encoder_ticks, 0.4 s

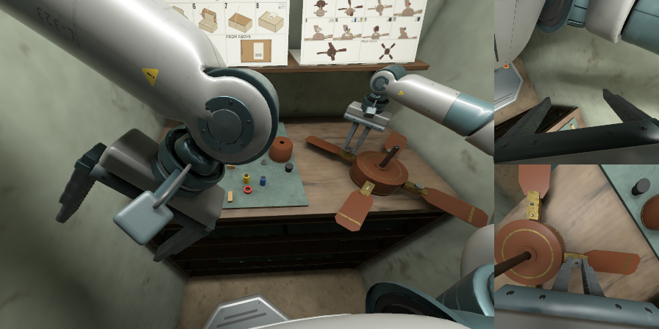R joints 77 68 -73 94 -94 96 -99, 575 -517 85, 0 0 -100, 82 57 -1, 23. L joints 130 4 -96 136 -40 102 -79, 276 147 290, 2 71 -70, 30 67 68, 128. Torso joints 711. Base. Camera 133 -18 556, 67 -13 -73, -19 -98 0
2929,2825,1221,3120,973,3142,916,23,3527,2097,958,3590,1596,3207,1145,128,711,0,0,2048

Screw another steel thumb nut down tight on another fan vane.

2916,2825,1217,3120,967,3125,916,0,3527,2097,958,3590,1596,3207,1145,128,711,0,0,2048
